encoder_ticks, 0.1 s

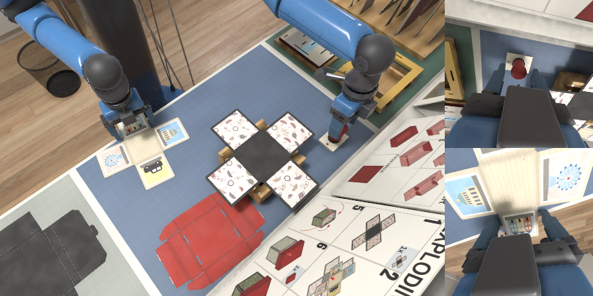R joints -7 -24 120 0 -97 19, 286 -192 18, 0 0 -100, -22 -98 0, 94. L joints -2 37 54 0 -84 1, 679 201 73, 14 0 -99, -2 -100 -1, 56. Torso joints 725. Base. Camera 759 -272 694, -34 29 -89, 66 75 -1
1973,1777,3417,2048,948,2267,94,2030,2474,2662,2043,1098,2056,56,725,0,0,2048

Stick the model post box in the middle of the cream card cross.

1974,1777,3403,2048,963,2267,94,2030,2479,2626,2043,1130,2056,56,725,0,0,2048
